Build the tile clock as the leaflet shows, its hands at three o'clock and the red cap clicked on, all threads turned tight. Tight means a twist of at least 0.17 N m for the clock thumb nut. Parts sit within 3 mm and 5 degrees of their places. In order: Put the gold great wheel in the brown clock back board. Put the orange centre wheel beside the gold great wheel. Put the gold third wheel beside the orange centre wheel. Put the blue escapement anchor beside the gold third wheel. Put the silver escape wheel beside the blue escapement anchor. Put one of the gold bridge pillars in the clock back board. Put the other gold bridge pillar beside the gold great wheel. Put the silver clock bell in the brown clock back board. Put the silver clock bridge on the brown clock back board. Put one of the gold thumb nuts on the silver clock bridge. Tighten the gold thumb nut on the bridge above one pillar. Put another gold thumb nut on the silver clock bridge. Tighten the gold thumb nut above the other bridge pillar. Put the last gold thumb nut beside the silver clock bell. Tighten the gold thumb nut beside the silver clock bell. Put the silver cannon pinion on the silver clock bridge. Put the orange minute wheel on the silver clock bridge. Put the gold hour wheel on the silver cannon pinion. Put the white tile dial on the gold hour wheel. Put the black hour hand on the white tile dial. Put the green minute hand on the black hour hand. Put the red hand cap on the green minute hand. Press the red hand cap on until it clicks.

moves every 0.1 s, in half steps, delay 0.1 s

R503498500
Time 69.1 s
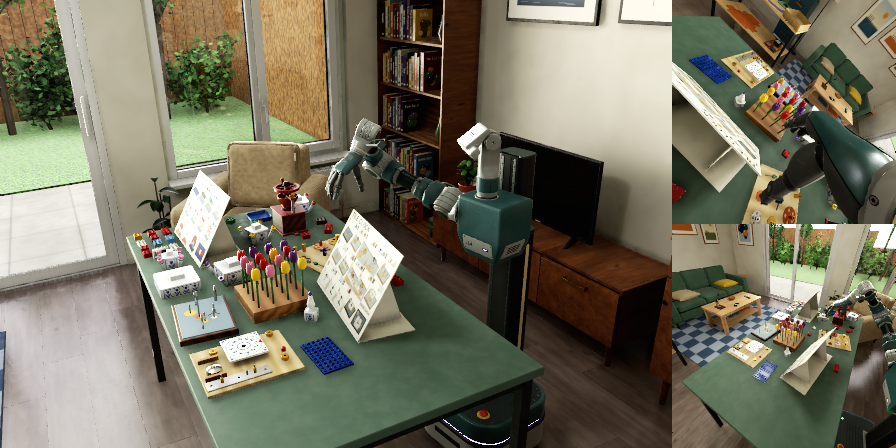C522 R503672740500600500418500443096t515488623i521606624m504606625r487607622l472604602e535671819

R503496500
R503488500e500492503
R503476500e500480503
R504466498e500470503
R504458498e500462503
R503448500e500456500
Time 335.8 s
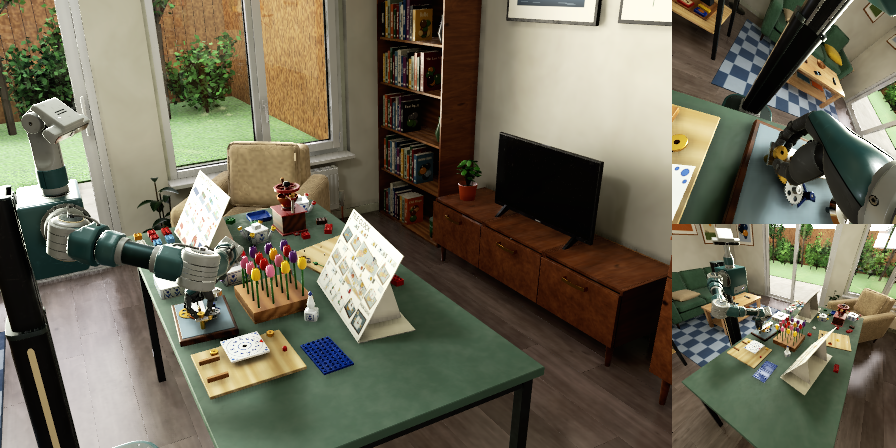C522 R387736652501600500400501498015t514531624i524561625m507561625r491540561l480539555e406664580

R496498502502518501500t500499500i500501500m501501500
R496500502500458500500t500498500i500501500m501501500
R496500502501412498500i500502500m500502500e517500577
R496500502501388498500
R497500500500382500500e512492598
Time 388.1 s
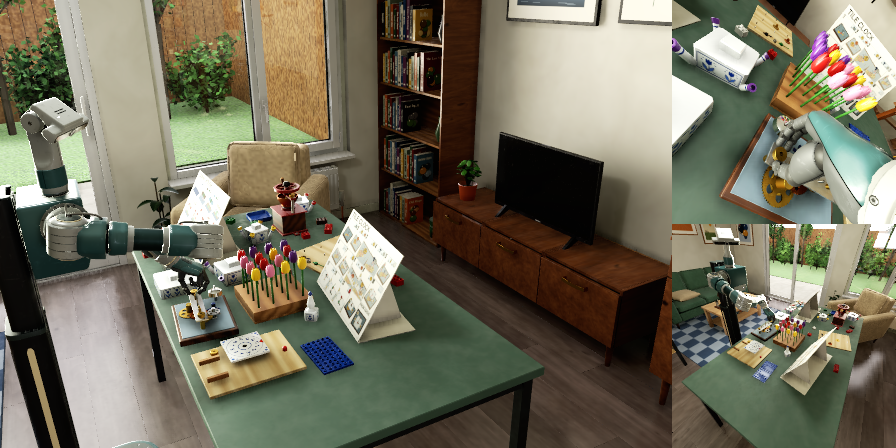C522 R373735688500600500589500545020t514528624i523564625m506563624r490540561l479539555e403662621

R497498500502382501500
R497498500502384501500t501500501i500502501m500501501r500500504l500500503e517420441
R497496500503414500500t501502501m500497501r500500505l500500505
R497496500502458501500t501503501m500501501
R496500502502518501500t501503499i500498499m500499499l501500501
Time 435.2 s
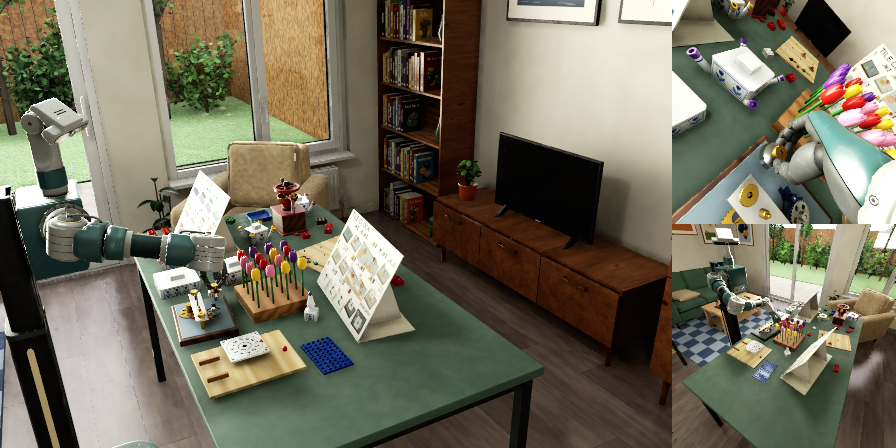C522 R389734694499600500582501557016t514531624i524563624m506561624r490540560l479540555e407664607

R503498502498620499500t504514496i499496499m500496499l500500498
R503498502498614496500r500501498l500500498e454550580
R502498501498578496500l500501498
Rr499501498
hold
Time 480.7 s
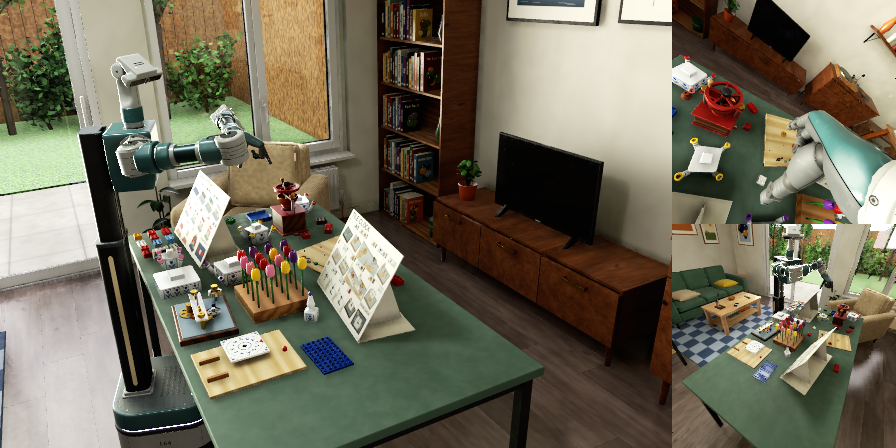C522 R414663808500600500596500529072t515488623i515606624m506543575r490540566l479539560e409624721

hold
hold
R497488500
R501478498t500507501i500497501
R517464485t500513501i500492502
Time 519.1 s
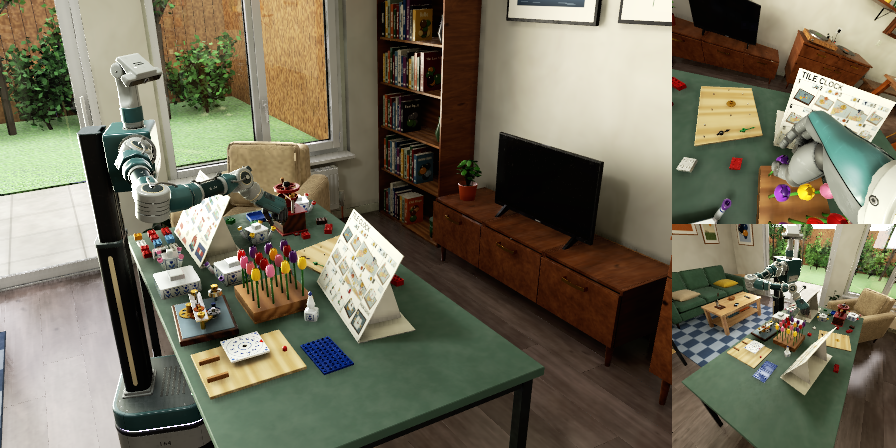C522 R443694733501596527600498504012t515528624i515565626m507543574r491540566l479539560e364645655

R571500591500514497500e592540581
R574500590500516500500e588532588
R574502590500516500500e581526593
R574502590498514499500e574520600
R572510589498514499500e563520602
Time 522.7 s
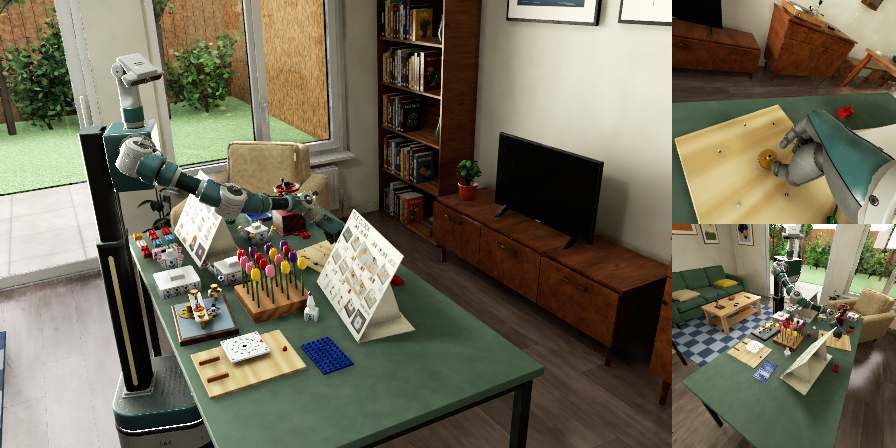C522 R491742790510597524596497473012t515528624i515565626m507543574r491540566l479539560e400674733

R499524509
R498514503
hold
hold
R496498502
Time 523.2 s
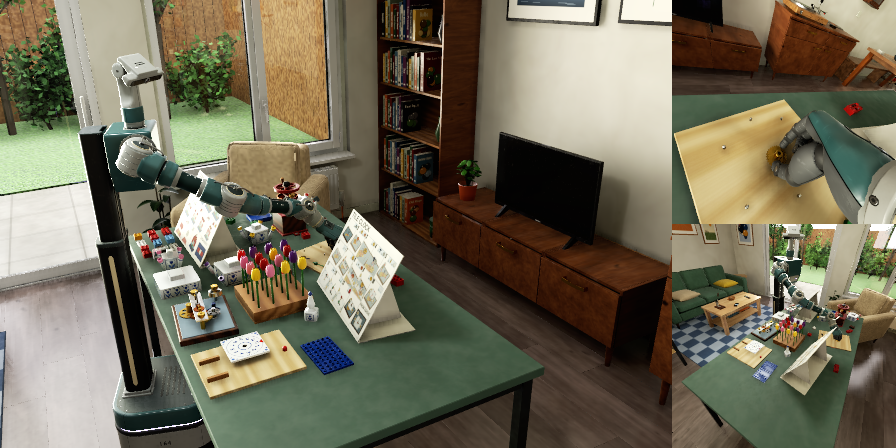C522 R492748792510597524596497473012t515528624i515565626m507543574r491540566l479539560e399675740

hold
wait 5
R499498502t500503500i500497500
Rt500505500i500494500
Rt500505500
Rt500504500i501494500
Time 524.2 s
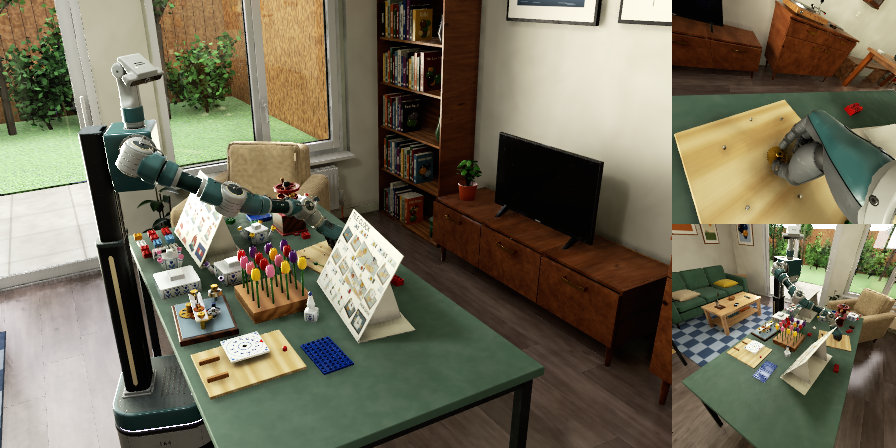C522 R492748793510597524596497473008t515530624i515563626m507543574r491540566l479539560e399675741

Rt500504500i501494500
Rt500504500i501494500
Rt500501500i500497499
Rt501505498i501493497m500500498r499500498l500500498
Rt501506498m500500497r499500497
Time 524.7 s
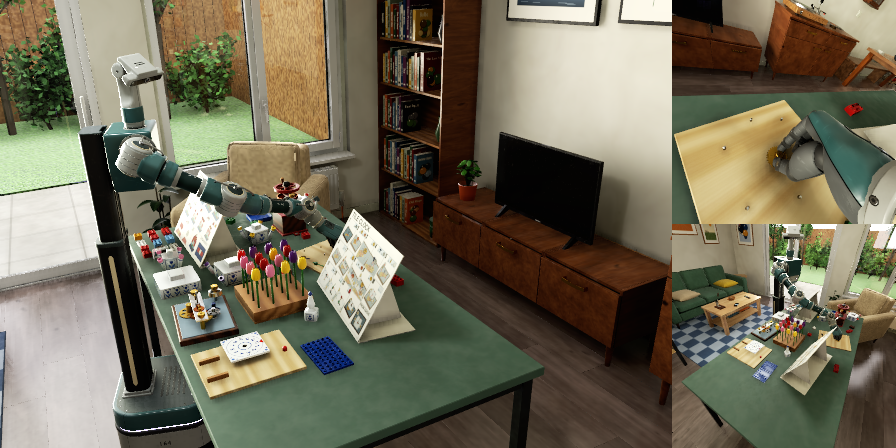C522 R492748793510597524596497473002t515533625i516557626m507543574r491540566l479539560e399675741

Rt501508498i501493498m500500497l500500497
Rm500500497r500500497
Rt501506499i501495499m500500497r500500497l501501498
Rr500501498l500501498
R496496499
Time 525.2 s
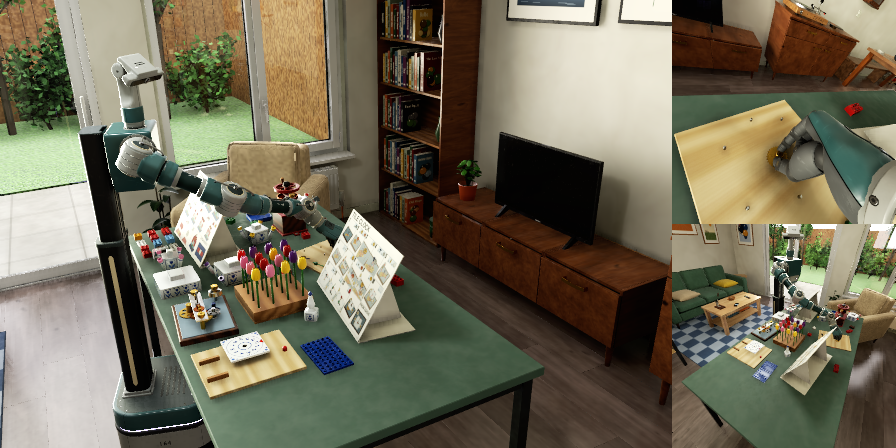C522 R492748793510597524596497473001t515534624i516556626m507544569r490540562l479539556e399675741

R496488499
R497474500
R496448502e514480473
R496424502
R497404500
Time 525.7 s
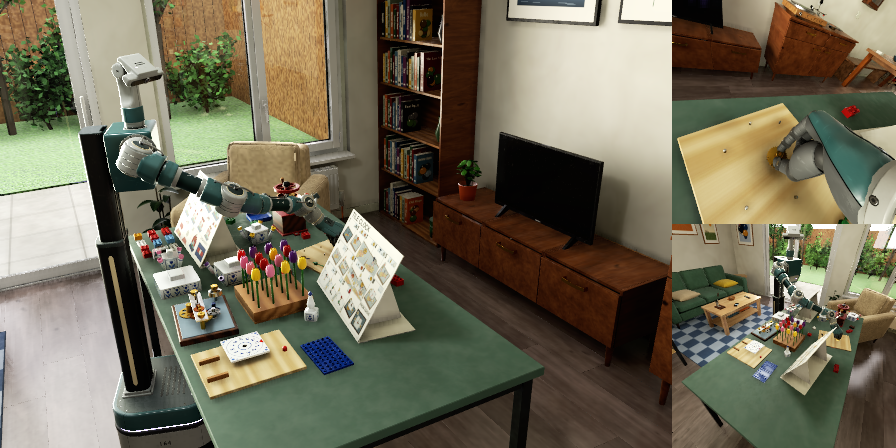C522 R492743793510597524596497473001t515534625i516557626m507543568r490541561l478540555e400674737

R499392502
R499384502
R499384502e520452475
R499386502e520448482
R499386502e516450487
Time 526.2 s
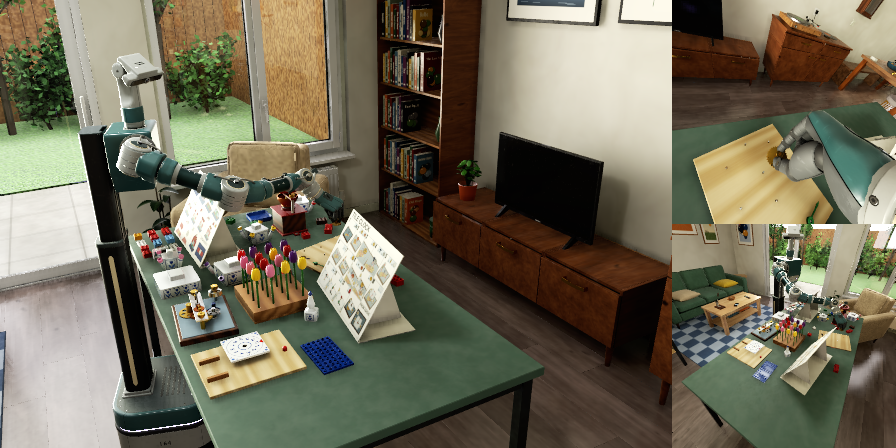C522 R492715792510597524596497473001t515534625i516557626m507543568r490541561l478540555e405664726

R497398500e513456492
R497414500e511462498
R499440502e506474502
R499462502e505482503
R498482503
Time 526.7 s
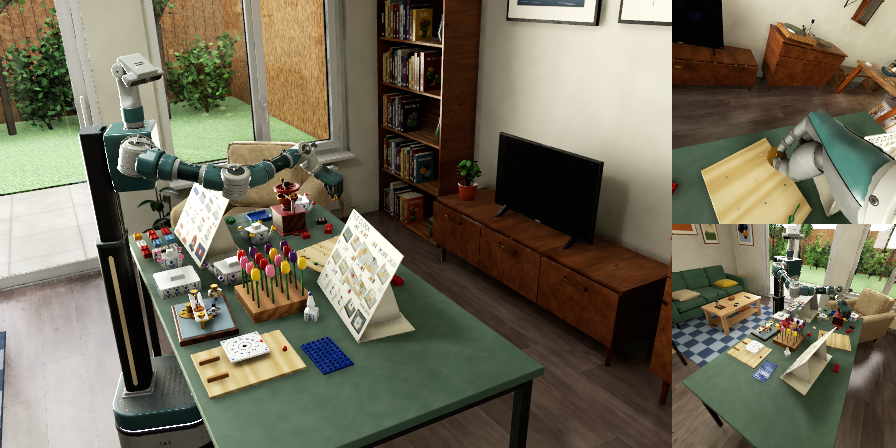C522 R492692792510597524596497473001t515534625i516557626m507543568r490541561l478540555e408653724

R497492500
hold
R497500500
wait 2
B499498500
B498495501
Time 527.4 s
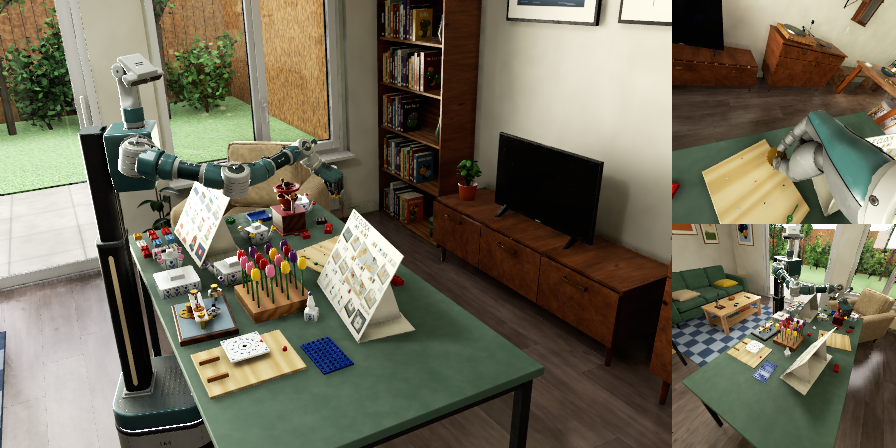C522 R492689792510597524596497473001t515534625i516557626m507543568r490541561l478540555e408652724

B496489503
B494483504
B491476505
B489471506
B487466507
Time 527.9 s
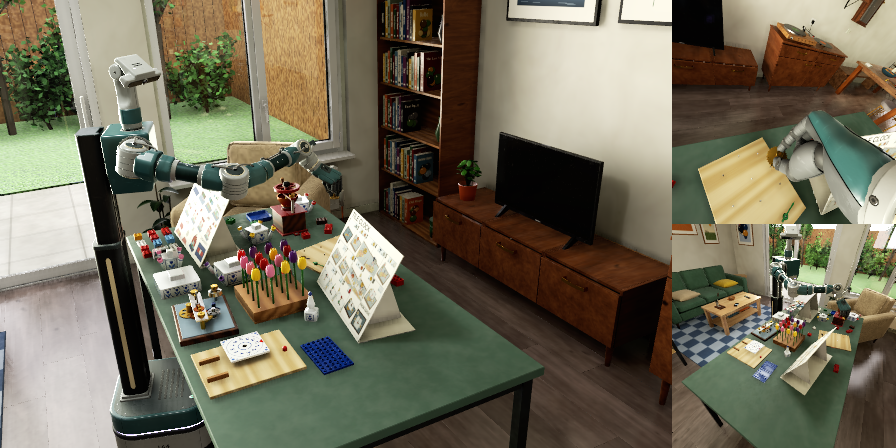C522 R490690788509597524597497474001t515534625i516557626m507543568r490541561l478540555e407652718

B485461508
B483457509
B482453510
B481449511
B480446512
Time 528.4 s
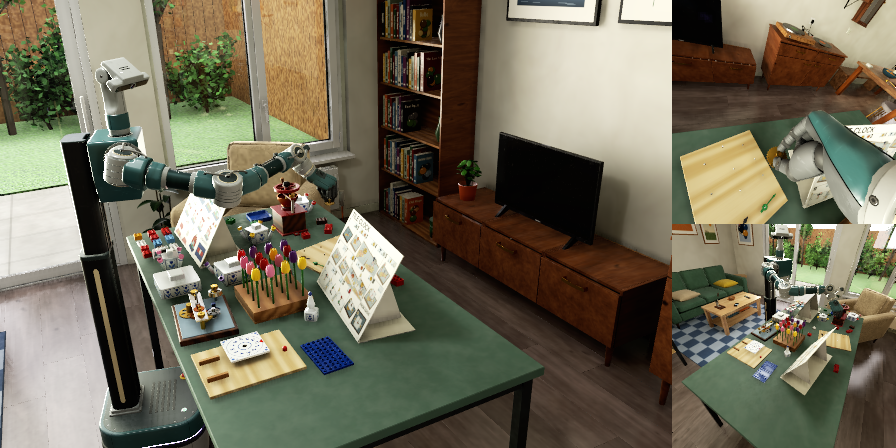C522 R485690771509597524597497477001t515534625i516557626m507543568r490541561l478540555e405652699

B479444512
B479443512
B478441513
B478440513
B478440513
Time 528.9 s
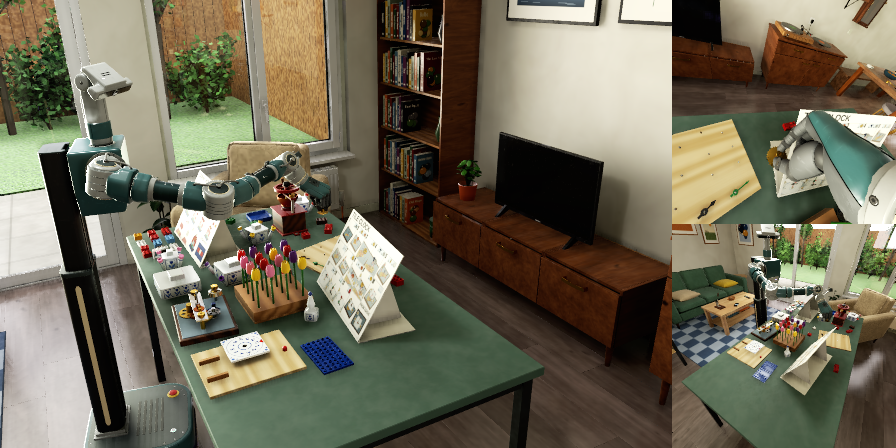C522 R480690749508597525598497482001t515534625i516557626m507543568r490541561l478540555e402652673

B478441512
B479442513
B479444512
B480447512
B481450511
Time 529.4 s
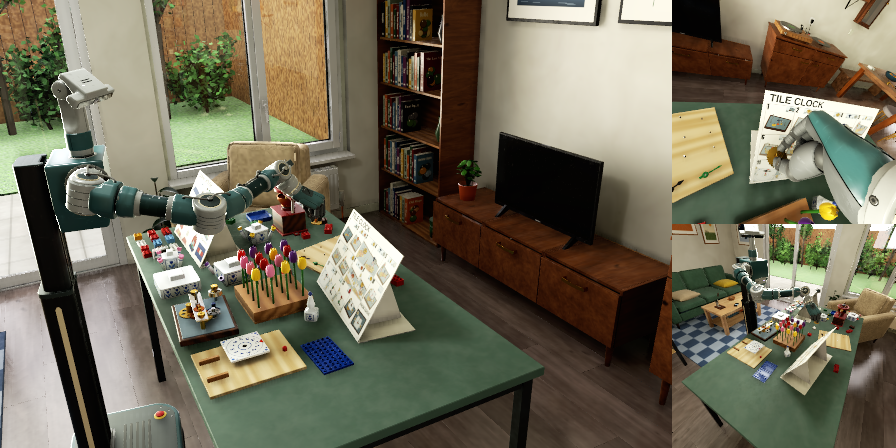C522 R475689725506597525599497486001t515534625i516557626m507543568r490541561l478540555e401652646

B483453510
Rt502506498 B484457509
B485462508
B487467507
B489472506
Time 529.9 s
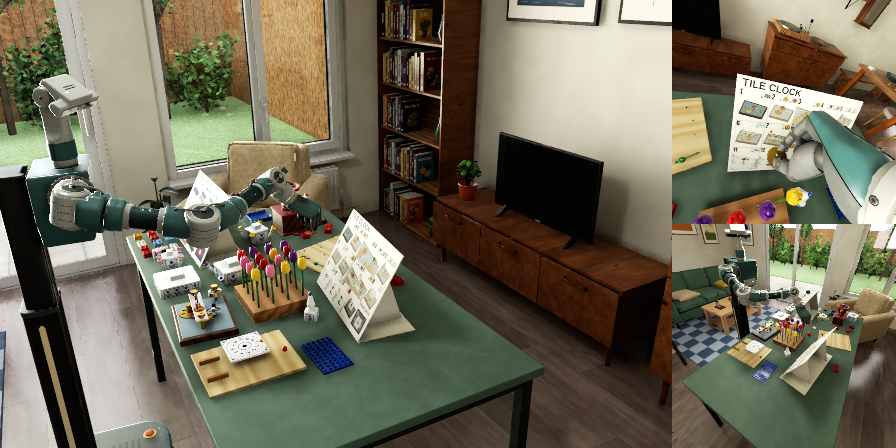C522 R472690706506597525599497490001t515534624i516557626m507543568r490541561l478540555e401652624

B492477505
B494483504
B496489503
B498495501
hold
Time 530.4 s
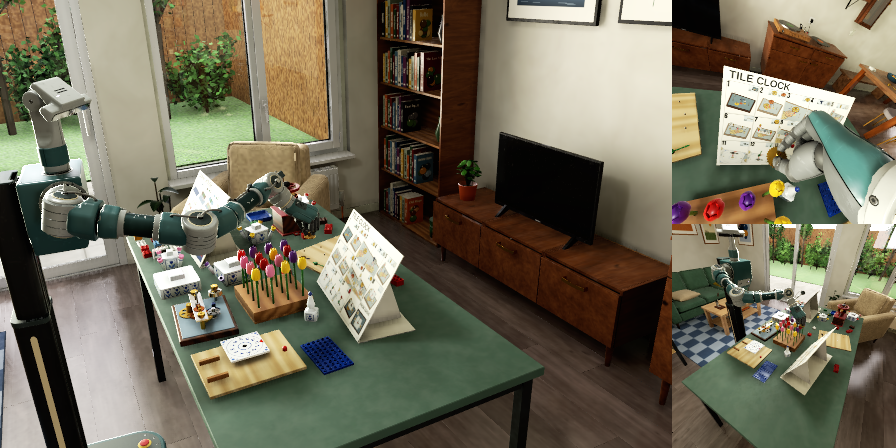C522 R471690697505597525600497491001t516535624i516557626m507543568r490541561l478540555e401652615

hold
hold
hold
R496486499
R491474499500498500500
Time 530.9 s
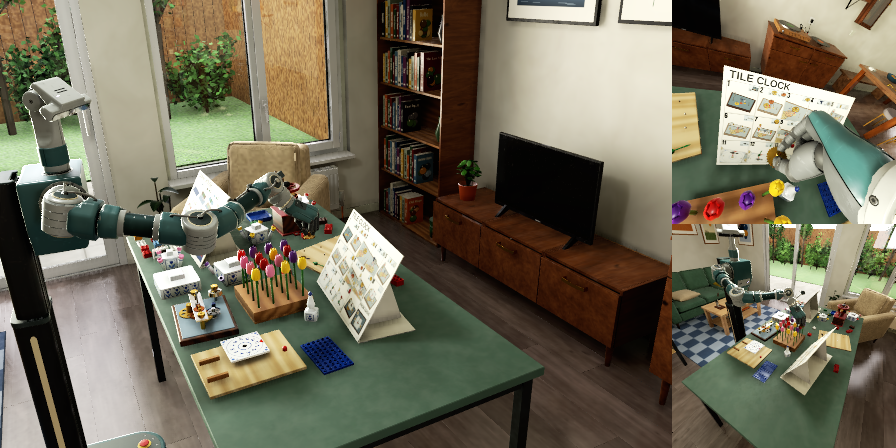C522 R471690697505597525600497491001t516535624i516557626m507543568r490541561l478540555e401652614

R475462495500490500500
R453462487500480500500
R430472478500470500500
R415488475500464500500
R409498473500462500500e493510422
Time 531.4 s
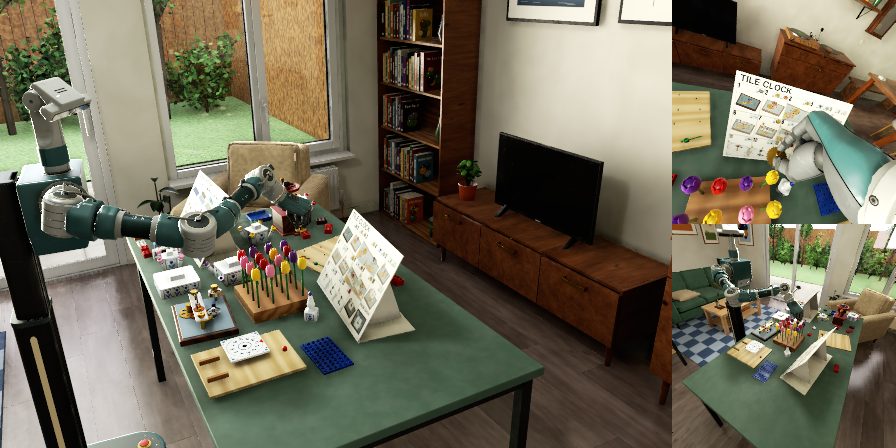C522 R462682694502597526600497504001t516535624i516557626m507543568r490541561l478540555e402651605

R408498475500460500500e491506425
R408500475502460501500e487508428
R408500475500460503500i501493498e485508434
R408498475499458502500m500501499r500501499e485504438
R406500474499458502500l501500499e482504441
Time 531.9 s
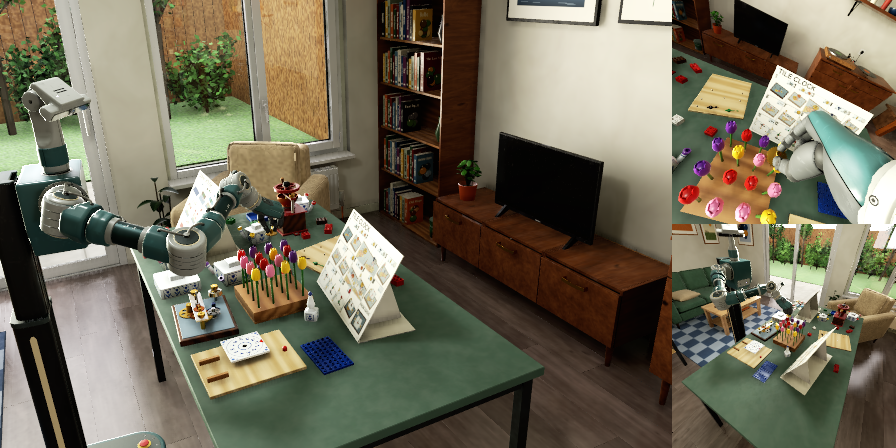C522 R439682687494596525592496538001t516535624i516557626m507543568r490541561l478540555e399654586

R408500475502460501500m500500499r500501499e481502443
R408498475502460501500m500500499r500500499
R408498475500460500500
R408498475499460502500
R408500475500460503500
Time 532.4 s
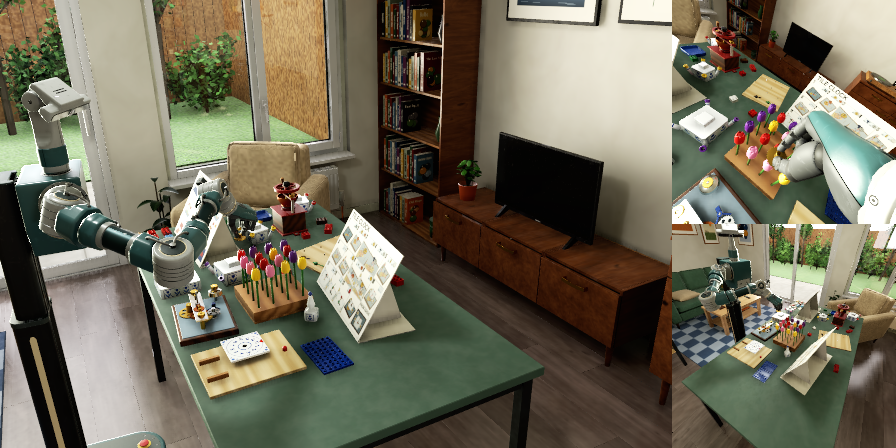C522 R416682680485597521573496568001t516534624i516556626m507544567r490542559l479540554e394654572

R409502476502460501500
R409512476500460500500
R409524476500462500500i501494498
R414550477499464502500t500505499i500495498e477514470
R424574479499468502500m500500501e476520471
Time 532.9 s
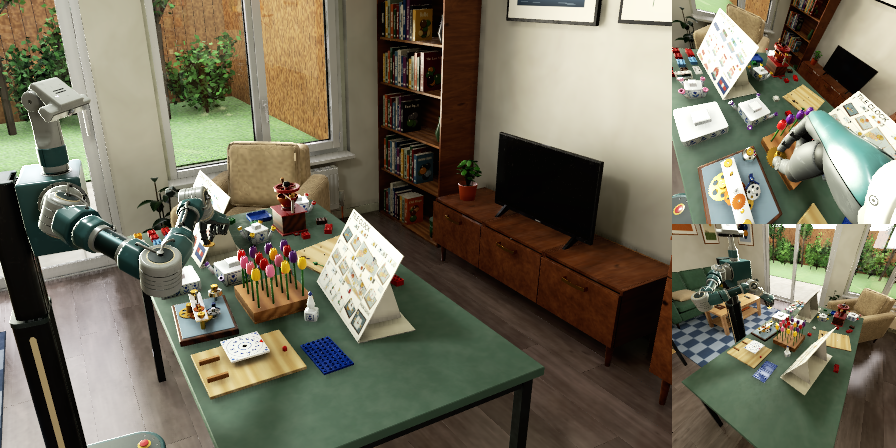C522 R392685673479597515545496589001t516534624i516556626m507544567r490542559l479540554e389655563

R444594486502476501500r500500501l500500501
R462604491502484501500
R479602495
R490588500
R494562501
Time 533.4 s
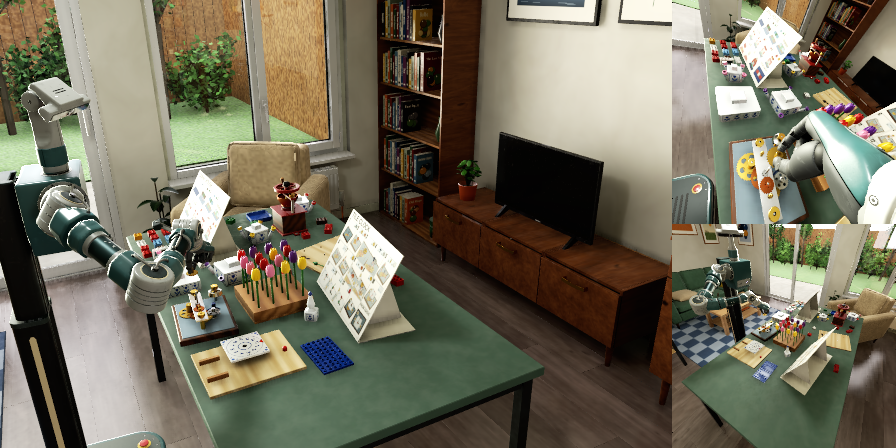C522 R380708669475596511527496596001t515534625i516556626m507544568r490542560l479540555e383663558

R497538500
R497518500
hold
hold
hold
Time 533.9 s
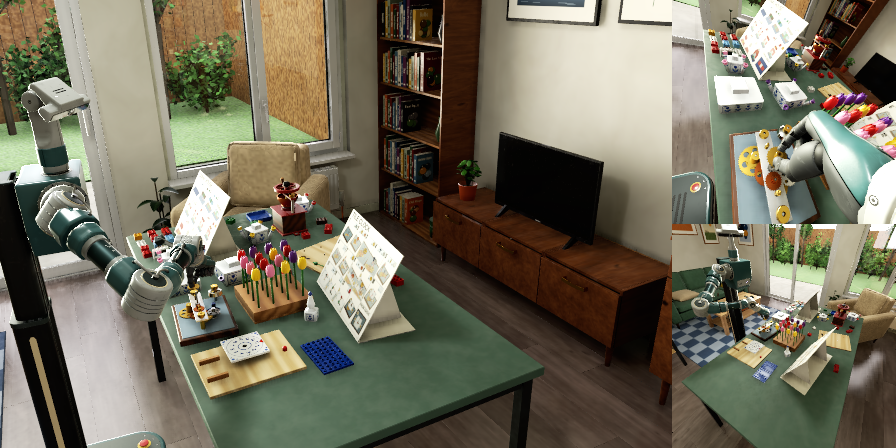C522 R379718669475596511527496596001t515534625i516556626m507544568r490542560l479540555e381667559

hold
R499498502
R499498504
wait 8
R497500500
hold
hold
R497506500
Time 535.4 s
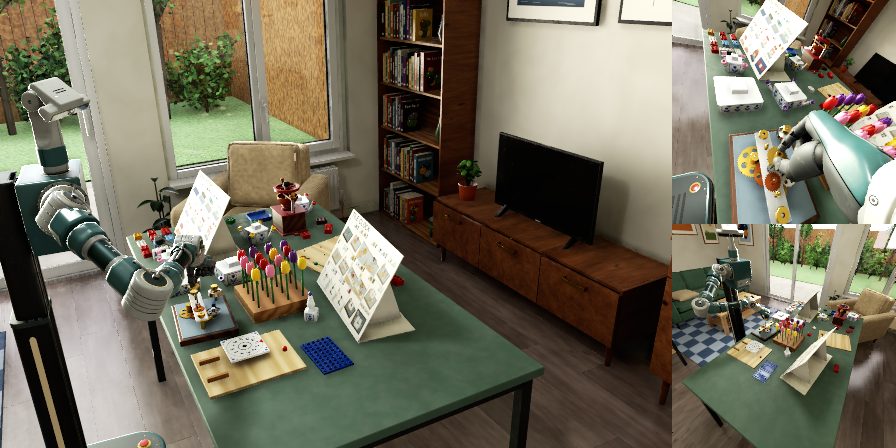C522 R379718669475596511527496596001t515534625i516556626m507544568r490542560l479540555e382667559

R500512500498498499500t502506499
R503518500
R504518501500500497500
R500518500
R497514500
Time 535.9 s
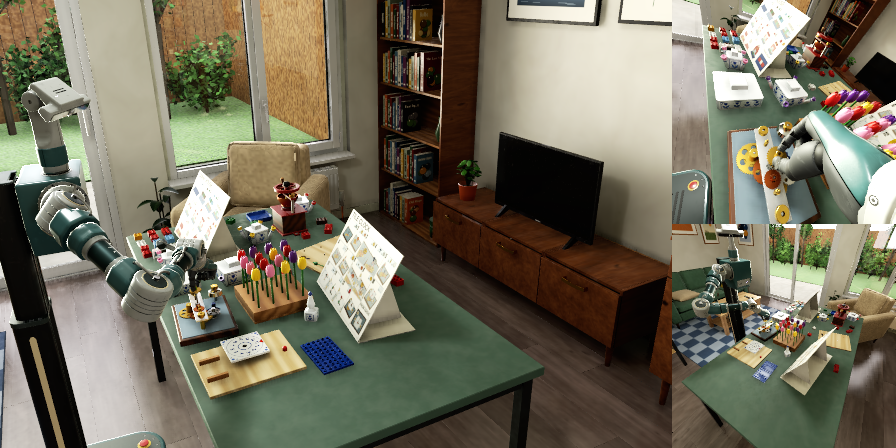C522 R381722669476597510526497596001t516534625i516557626m507544568r490542560l479540555e381668559

R497508500498500499500
hold
hold
hold
R497510500
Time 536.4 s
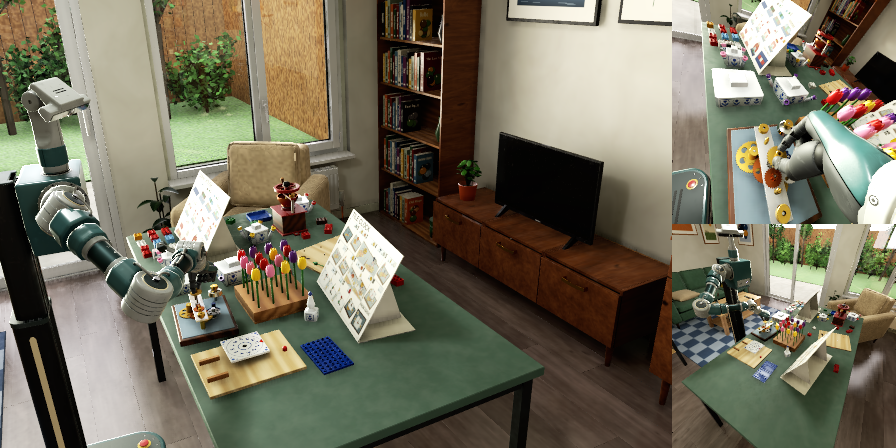C522 R381723669477597509526497596001t516534625i516557626m507544568r490542560l479540555e381669559

R497522500t500506498
R497536500
R497542500
R497534500
R499522502
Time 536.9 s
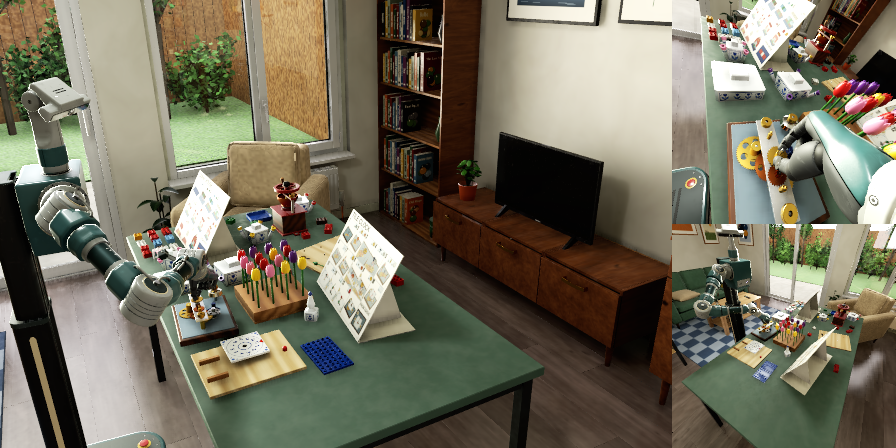C522 R381731669477597509526497596001t515535624i516557626m507544568r490542560l479540555e380672560

hold
hold
hold
R497500500t500502499i500497499
Rt500501500i500499500
Rt500499500i500501500
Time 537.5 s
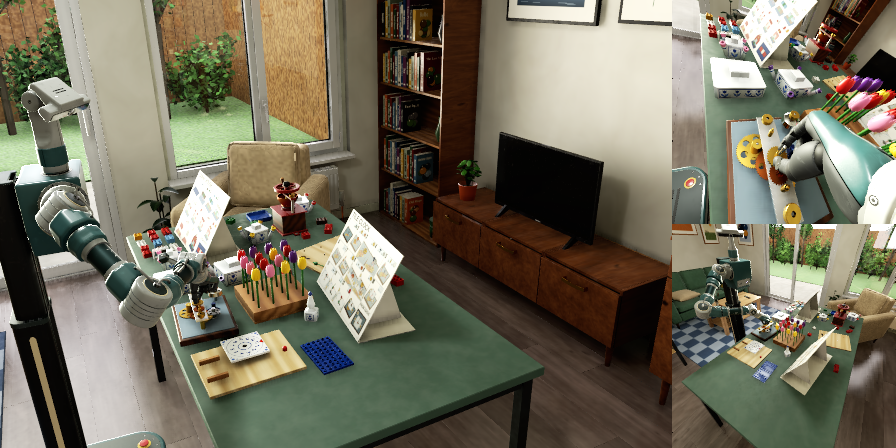C522 R381733669477597509526497596001t515535624i516557626m507544568r490542560l479540555e379673560

Rt500498500i500502500
Rt500498500i500502500
Rt500497500i499503500
Rt500496500i499505500m500500502r500500502l500500502
Rt500498500m500499504l500499503
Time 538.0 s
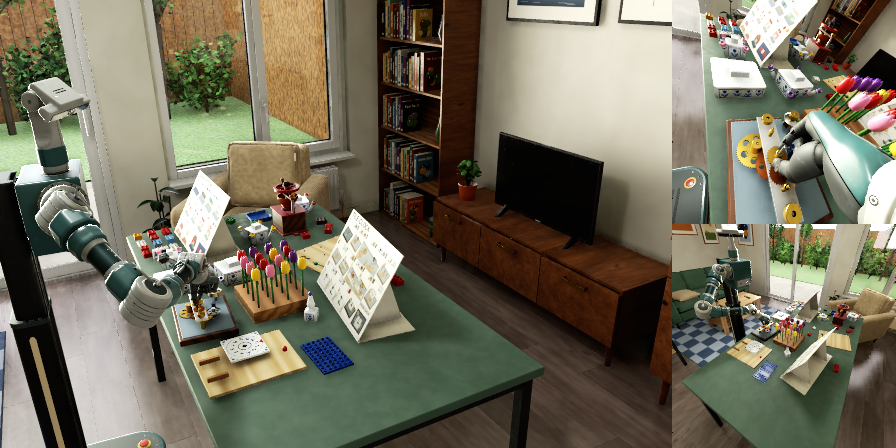C522 R381733669477597509526497596006t515531625i515561626m507544568r490542560l478540555e379673560

Ri500503499r500500502
Rm499499503r500500502l501499502
Rm499500502r500500502
Rm500500502r500500502l500500502
hold
Rm500500501r500499501l500500501
Ri500499500r500499501
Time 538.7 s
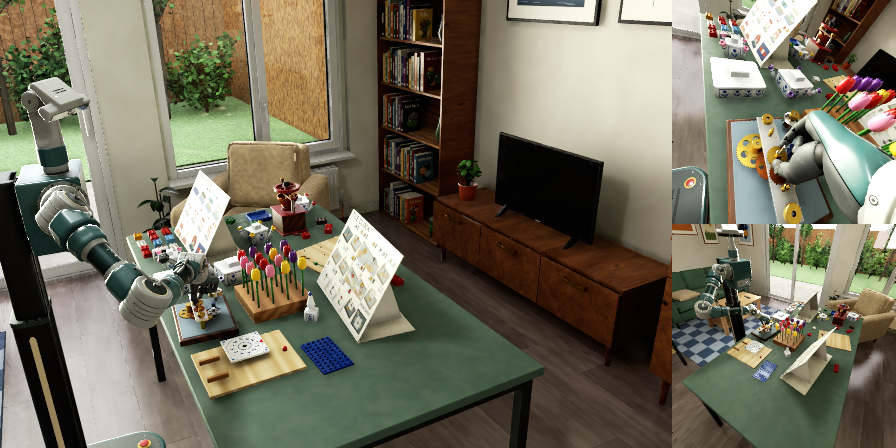C522 R381733669477597509526497596009t515530625i515564625m506543574r490541566l478539560e379673560

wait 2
R497490500
R497478500
R499462502e509478494
R499454502
R499458502
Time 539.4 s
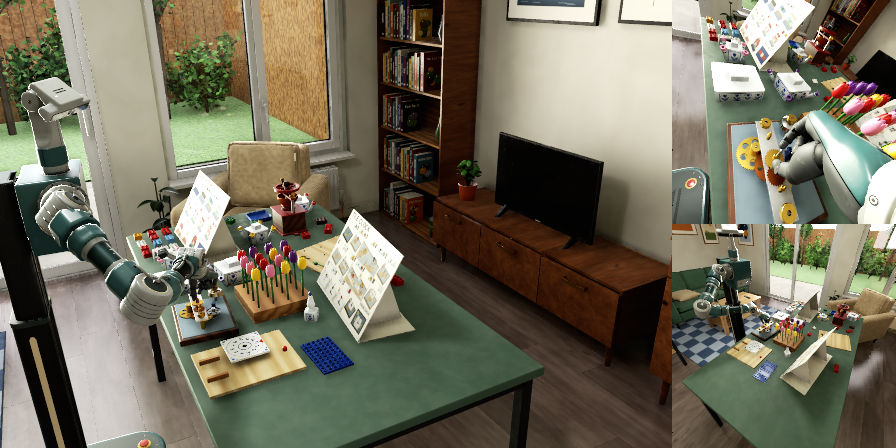C522 R381727669477597509526497596009t515530625i516564625m506543574r490540566l479539560e380671560

R496470502
hold
R497496500
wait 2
Ri500501500
Rt500492501i499511501m500501505r500500501
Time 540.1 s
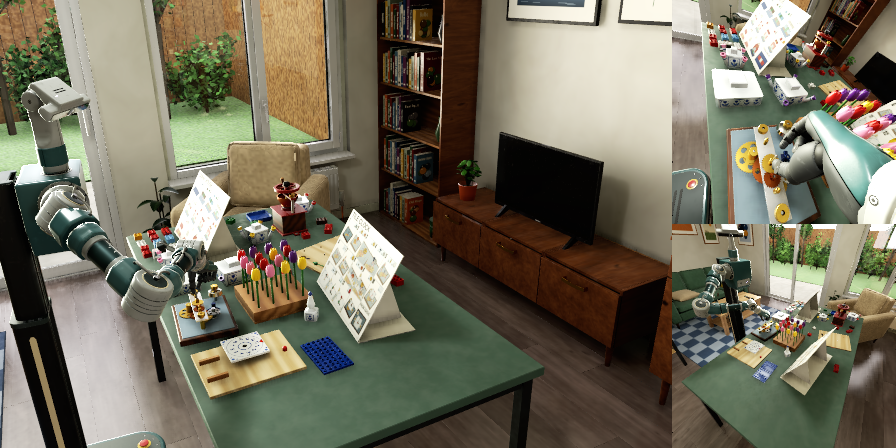C522 R381722669477597509526497596009t515530625i516564625m506543574r490540566l479539560e381668559

Rt498471501i499531499m498512524r499501515l501499505
Rt499453494i500551489m497546539r497523541l499507529
Rt500447483i503547485m495575529r496565544l494541544
Rt501463482i507534484m500572507r497581523l488578523
Rt500480486i506516490r501560499l490573496
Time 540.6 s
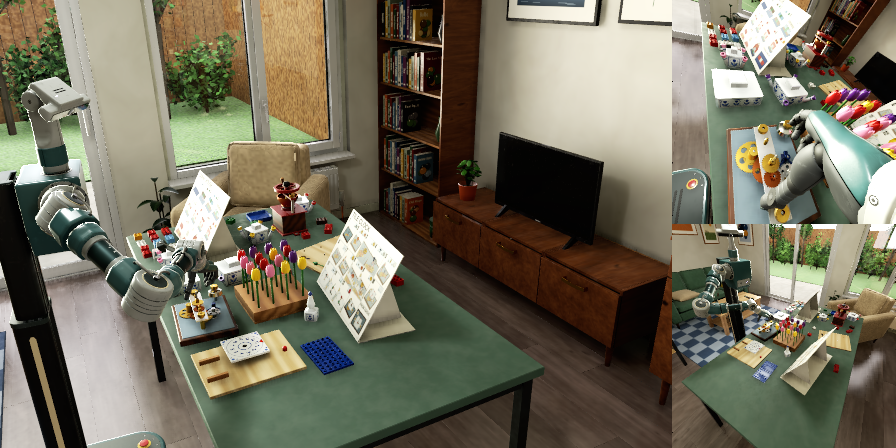C522 R381722669477597509526497596096t514476616i517619614m502603617r486583615l475562602e381668559

Rt501493494i503507495l497541482
Rt501498497r501512493l502514488
R497498500m500501499l502507492
R497488500l500504495
R501476498500502500500t500503503i500496503m500497503r500498502l501497504
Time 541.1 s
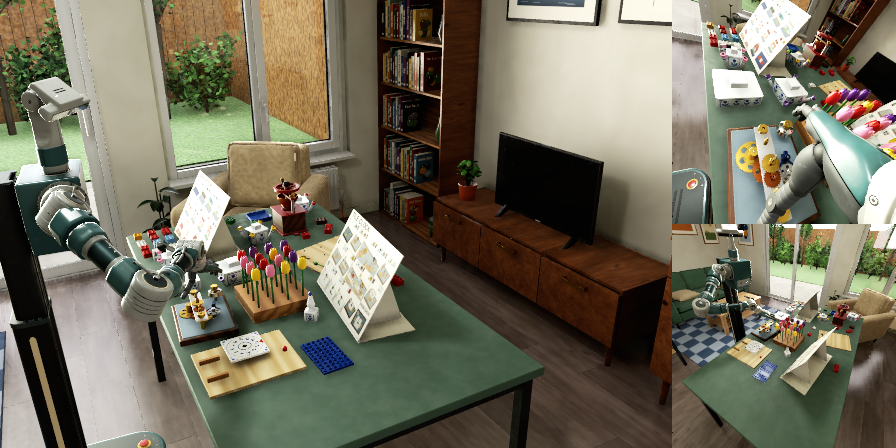C522 R381722669477597509526497596096t515464606i521630607m504630608r488630605l470624584e381668559

R512466486500508497500t500508508i500491508m500491508r500491508l502490510
R528462471498518496500t500512510i500488510m500488510r500488510l502490510
R542472454496526492500i500494504m500494504r500495504l501497503
R553488442494532491500i500497502m500498502r500496503l501498502
R558498438494536491500t500497498i500497502m500499500
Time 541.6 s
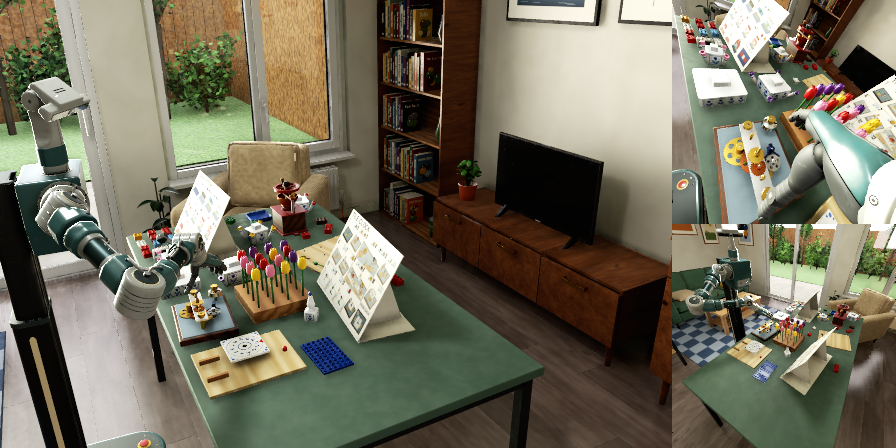C522 R388715661482598510540497592096t515475616i521619616m504620617r488620613l472616593e379663553

R561500437494536491500t500494496i500498501m500498501l500499501
R561500437492536490500t499500500i500498501m500498501
R559500436491536492500
R559500436491536492500t500504502m500499501
R559502436491536492500t500502501
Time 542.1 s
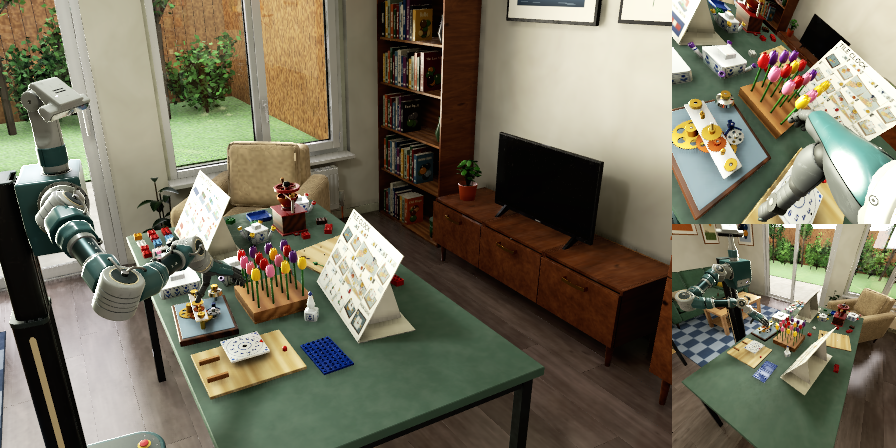C522 R404715644493599509567498574096t515475616i521617617m504618618r488618615l472615594e372657543

R559506439490536493500t500503501i500497501m500498501
R558516441490536493500t500500501i501500500m500500501e491488489
R552544446490532493500t500500501i500501500m500501500e493500493
R545570453492526494500m500501500e496516502
R525582471495516497500
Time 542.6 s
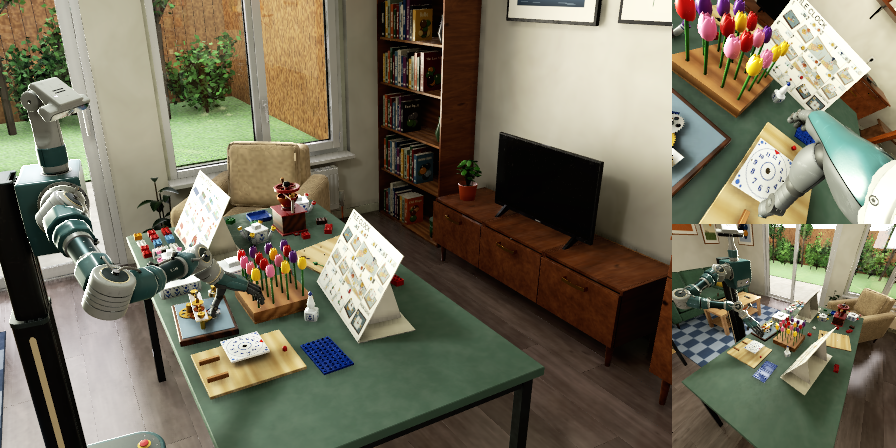C522 R420721628501600502587498550096t515477617i521617618m504617619r488618615l472615594e368654539

R511576488497508498500
R500558497
R497536500
R497516500501500498500
hold
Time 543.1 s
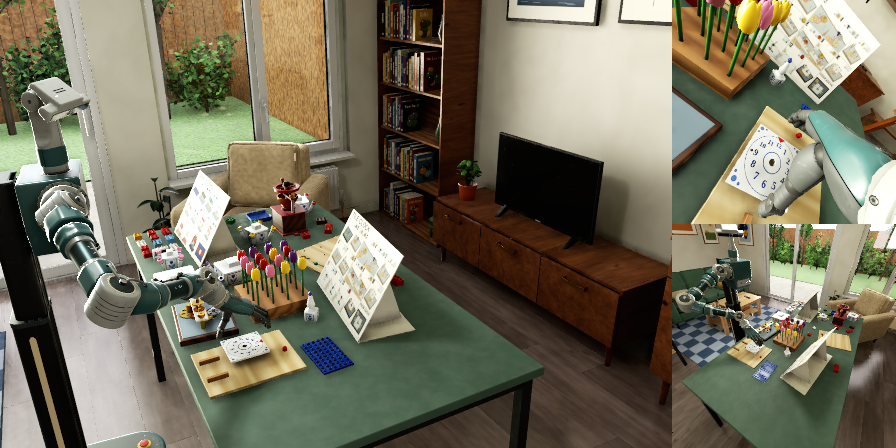C522 R423736625502600500589498545096t515477617i521617618m504618619r488618615l472615594e368661542

hold
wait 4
R497506500
R497518498497502500500
R498534496
R498544496
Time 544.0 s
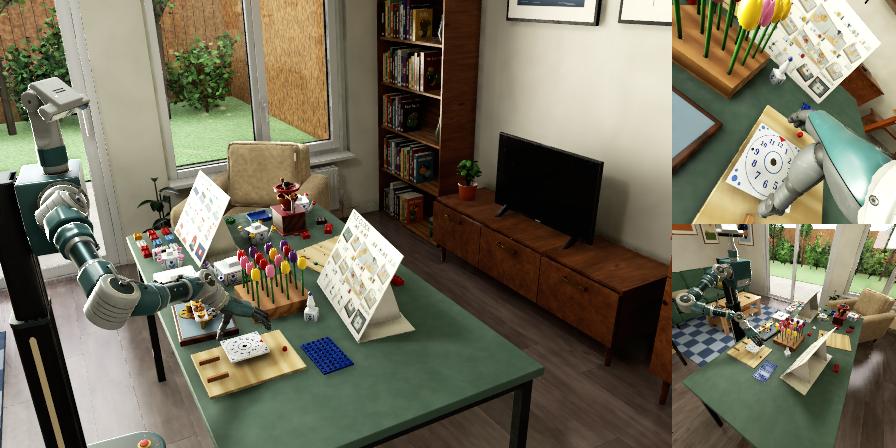C522 R423738625502600500590498544096t515477617i521617618m504618619r488618615l472615594e368662542

R497544498
R497538498
R499526502
R499516502
R499506502
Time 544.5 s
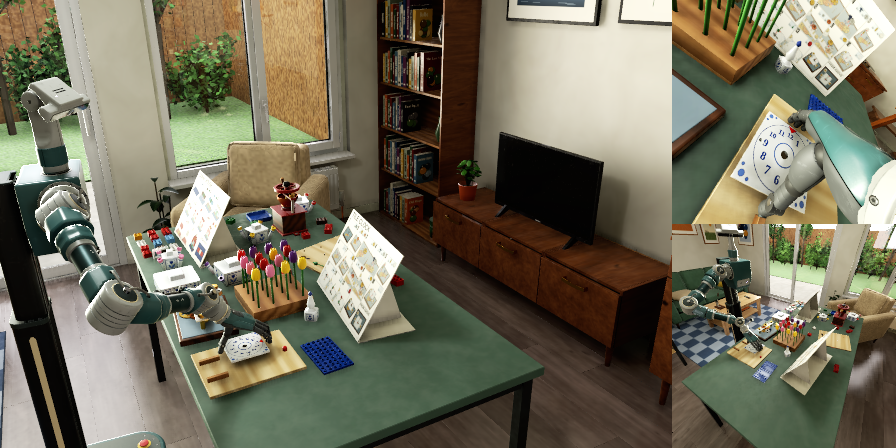C522 R423748624502600500590499544096t515477617i521617618m504618619r488618615l472615594e368667544

R497500500
hold
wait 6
Rt500505502i500494503m500494503r500494504l500496504
hold
Ri500495503m500494503r500494503l500495504
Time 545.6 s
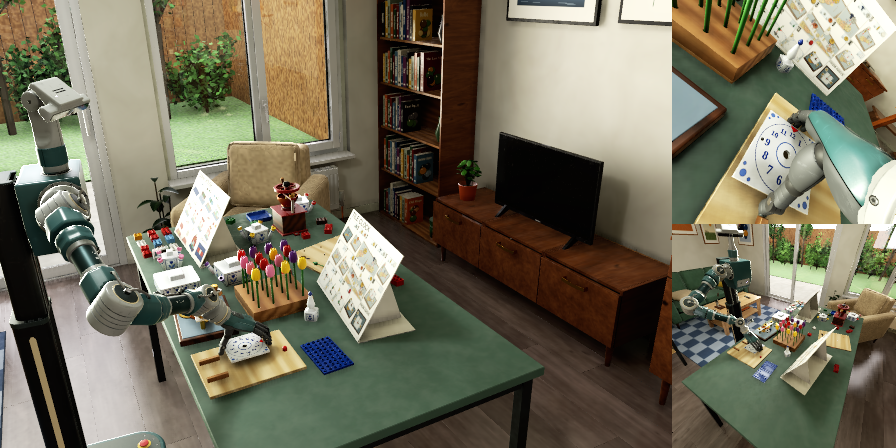C522 R423749624502600500590499544096t515479618i521614619m504614621r488615617l472612596e367667544

Rm500495503r500494503l500496503
Rt500497498i500502499m500495503r500494503l500496503
Rm500495502r500499501l500494504
Rt500504501i500496502m500499500r500499500
Rt500511504i500491504m500498500r500498501
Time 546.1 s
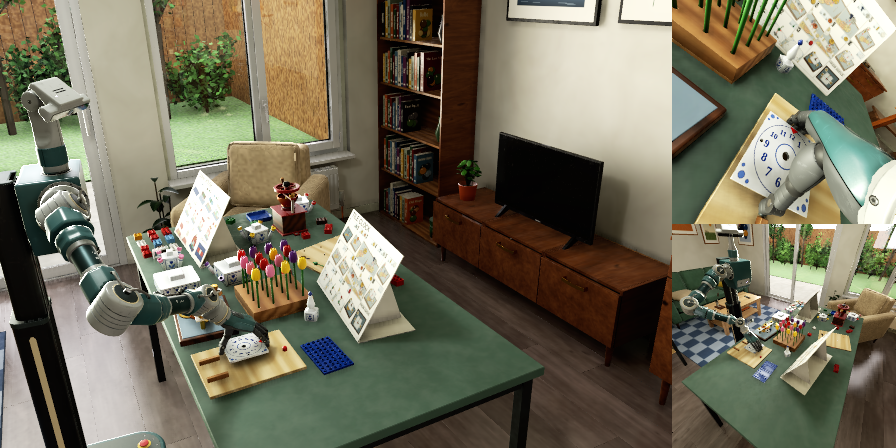C522 R423749624502600500590498544096t515478617i521613620m504607625r488609621l472605602e367667544

Rt500517505i500489504m500495500r500497501
Ri500490503m500493501r500496501
Rt499512503m500492501r500494502
Rt498511502i500488504m500491501
Rt497511502
Ri500489504r500494502
hold
R499496502
R499486502
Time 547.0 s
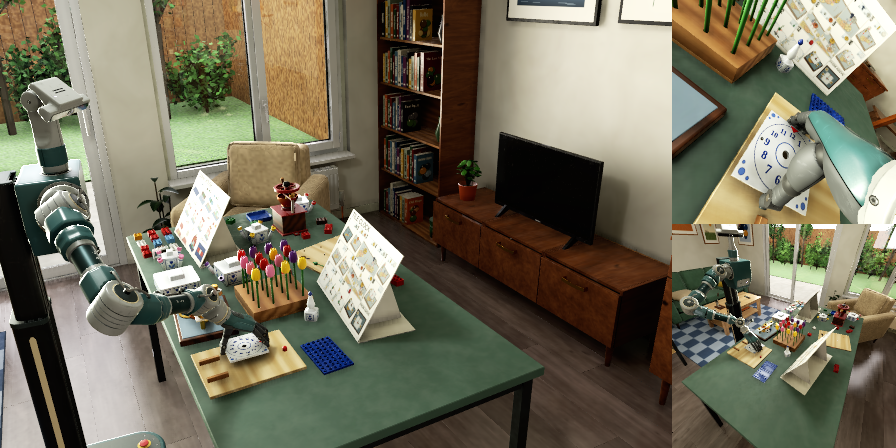C522 R423749624501600500590499544096t516484620i521611621m504609624r487609621l472603603e368667544

R499466502t497510502r501493502
R499444502
R497422500498502499500e504458483
R499404502
R493396510t496510502m501491502
